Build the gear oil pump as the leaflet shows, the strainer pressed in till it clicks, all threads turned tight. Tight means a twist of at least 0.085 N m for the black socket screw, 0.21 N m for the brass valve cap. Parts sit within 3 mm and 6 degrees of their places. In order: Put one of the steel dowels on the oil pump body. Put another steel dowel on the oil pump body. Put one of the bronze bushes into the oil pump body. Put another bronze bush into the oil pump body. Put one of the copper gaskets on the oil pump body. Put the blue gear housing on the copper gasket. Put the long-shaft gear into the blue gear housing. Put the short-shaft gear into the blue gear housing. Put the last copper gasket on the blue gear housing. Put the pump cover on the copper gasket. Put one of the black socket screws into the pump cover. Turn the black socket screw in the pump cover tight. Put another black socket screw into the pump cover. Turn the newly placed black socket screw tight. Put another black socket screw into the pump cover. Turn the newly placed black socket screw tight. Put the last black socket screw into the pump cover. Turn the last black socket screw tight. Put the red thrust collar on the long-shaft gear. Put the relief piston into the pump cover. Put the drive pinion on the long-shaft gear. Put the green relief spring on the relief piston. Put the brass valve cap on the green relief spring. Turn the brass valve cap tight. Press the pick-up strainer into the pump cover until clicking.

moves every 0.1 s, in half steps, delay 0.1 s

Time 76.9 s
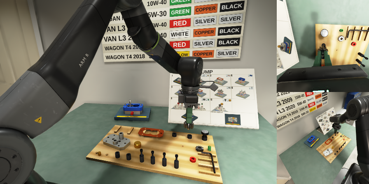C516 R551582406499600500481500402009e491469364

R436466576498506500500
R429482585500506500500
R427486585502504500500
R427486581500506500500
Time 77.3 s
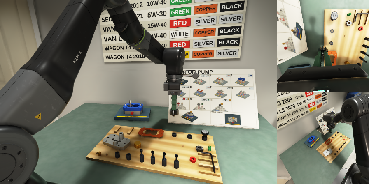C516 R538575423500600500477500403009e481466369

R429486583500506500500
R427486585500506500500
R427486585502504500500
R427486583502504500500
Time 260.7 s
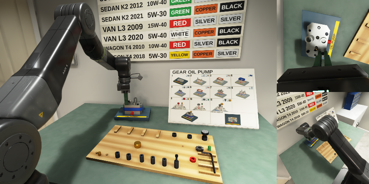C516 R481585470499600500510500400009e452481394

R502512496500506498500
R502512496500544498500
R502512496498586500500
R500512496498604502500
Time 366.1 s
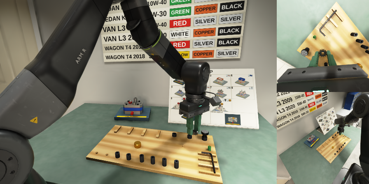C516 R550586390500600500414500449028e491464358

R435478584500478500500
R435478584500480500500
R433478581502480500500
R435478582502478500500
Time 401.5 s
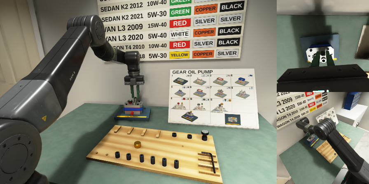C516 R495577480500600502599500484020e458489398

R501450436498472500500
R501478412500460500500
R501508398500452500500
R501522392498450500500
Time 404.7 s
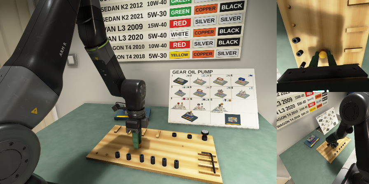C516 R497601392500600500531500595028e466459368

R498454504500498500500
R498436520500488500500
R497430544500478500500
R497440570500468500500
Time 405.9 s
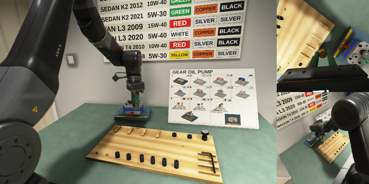C516 R496576437500600500460500592028e458460372

R496472598502454500500
R496470596502454500500
R496470596502454500500
R498472598502454500500
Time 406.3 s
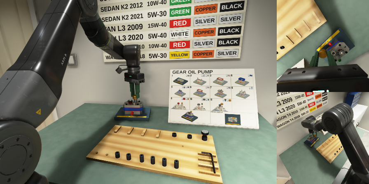C516 R495569459500600500431500572028e458469383

R498482594502454500500
R498512576502464500500
R498542554502474500500
R499548528
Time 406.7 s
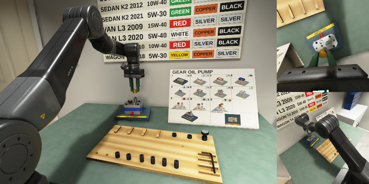C516 R495569477500600500412500548028e458483395

R499536508500496500500
R500518496
hold
hold
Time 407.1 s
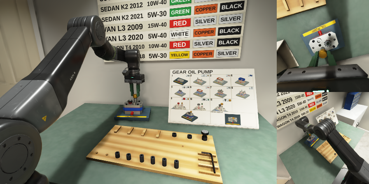C516 R495576480499600500411500545028e459490399

hold
R498502498
R498504496502500498500
R498506496
R500504498
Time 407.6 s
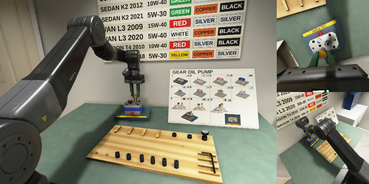C516 R495577479500600500411500545028e459489399

hold
R498502496
R500498496
R502498496
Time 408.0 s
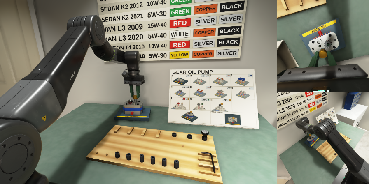C516 R495578479500600501411500545028e458489398

R502498498
hold
R500498500
R498498498
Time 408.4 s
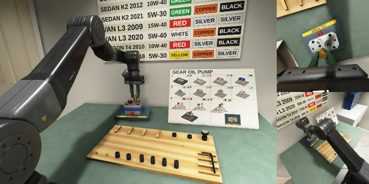C516 R495578479500600501411500545028e458490399

R500498498500500500500
R500498496
R500500496
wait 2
R500500498500546500500
R500500498500592500500
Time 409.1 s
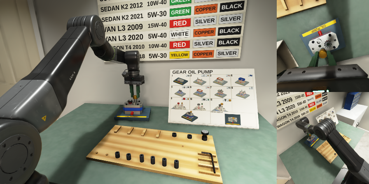C516 R495578479500600501412500548028e458489399

R500500498500610500500
R500500498500612500500
R500500498500612502500
R500500498500610502500
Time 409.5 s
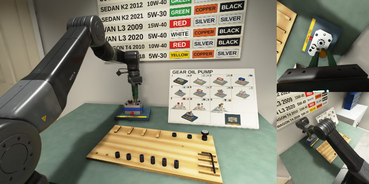C516 R495578479500600500476500597028e458490399

R500500498500610500500
R500500498500612500500
R500500498500612500500
R500500498500612500500
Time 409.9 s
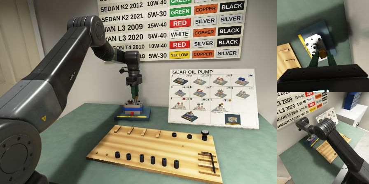C516 R495578479500600500555500583028e459490399

R500500498500610500500
R500500498500610500500
R500500496500612500500
R500500496500612500500
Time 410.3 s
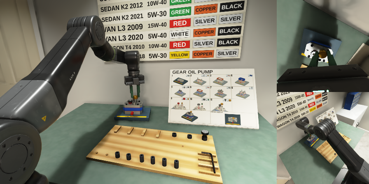C516 R495578480500600501599500515028e458490399

R500500496500612502500
R500500496500612502500
R500500496500610500500
R502500498500610500500
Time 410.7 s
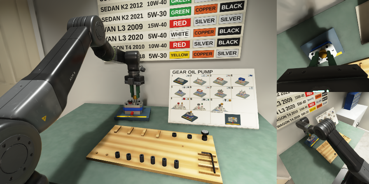C516 R495578479500600501577501437028e459490399

R502500498500612500500
R502500498500612500500
R500500498500612500500
R500500496500612500500
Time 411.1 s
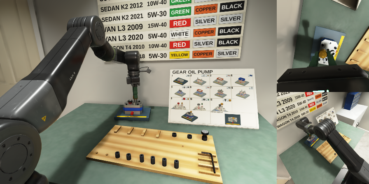C516 R495578479500600500505500400027e459490399

R500500496500610500500
R500500496500610500500
R500500496500612500500
R500500496500612500500
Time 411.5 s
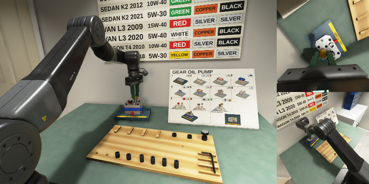C516 R495578479500600500430500429027e458490399

R500500496500612500500
R500500496500604500500
R500500496500564500500
R500500496500522500500
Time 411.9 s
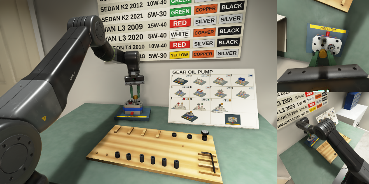C516 R495578479500600501400500498027e458490399

hold
hold
R500500496500500500510
R500500496500500500508
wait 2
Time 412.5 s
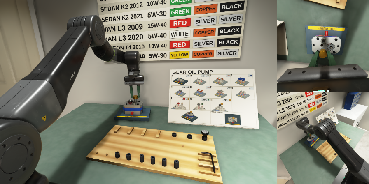C516 R495578479500600501400500503027e458490399

hold
hold
R500498500500474500500
R500498500500430500500
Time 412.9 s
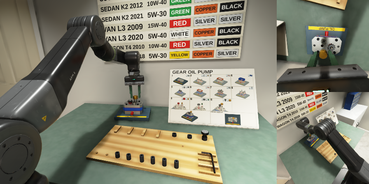C516 R495579479500600501400500500035e459490399

R500498498500400500500
R498498498500390500500
R498498498500388500500
R498498498500388500500
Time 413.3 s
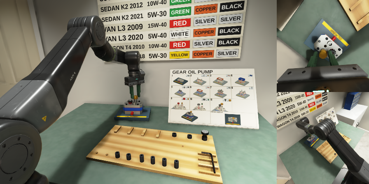C516 R495579479500600500426500433035e459490399

R500498498500390500500
R500498498500390500500
R500498498500388500500
R498498498500388500500
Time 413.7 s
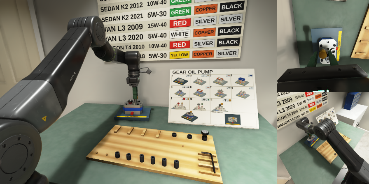C516 R495579479500600500500500400035e459490399

R498498498500390500500
R498498498500390500500
R500498498502388500500
R500498498502388500500
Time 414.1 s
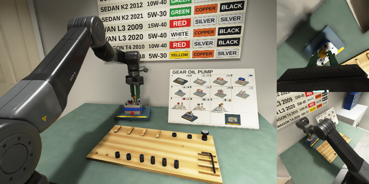C516 R495579479500600500574500432035e459490399

R500498498500390498500
R498498498500390498500
R498500498500388500500
R500498498500388500500
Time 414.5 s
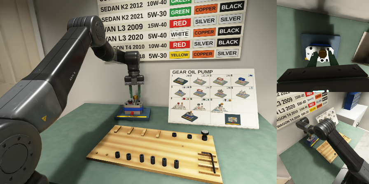C516 R495579479500600501600500509035e459490399

R500498498500388500500
R498498498500390500500
R498498498500390500500
R500498498500388498500
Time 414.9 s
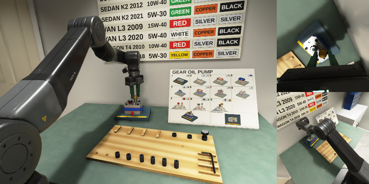C516 R495579479500600500560500580035e459490399

R500498498502388498500
R498498498502390500500
R500498498500414500500
R500500498500458500500
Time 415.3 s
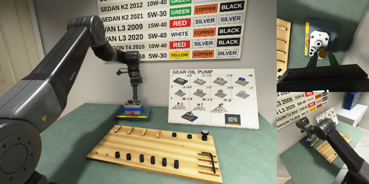C516 R495579479500600501483499599035e459490399

hold
R498498498500500500500
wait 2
R500498498500500500465
hold
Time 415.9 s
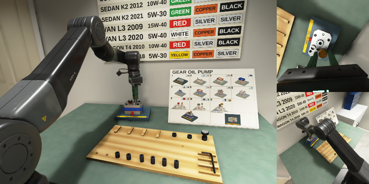C516 R495579479500600500473500596035e459490399

hold
hold
hold
hold
R498498496500524500500
